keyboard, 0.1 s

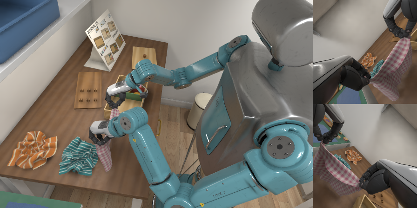R -92 630 605, -5 100 0, -100 -5 -2, 0, tips 16 45 122, 22 55 125, 4 53 123. L -111 632 418, -5 100 1, 96 5 -26, 0, tips 12 -45 122, 23 -53 125, 4 -51 123. Base. Camera 853, 10 70 71, 99 -14 0

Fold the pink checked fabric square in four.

R> d5 f4 L> d6 f4 s1
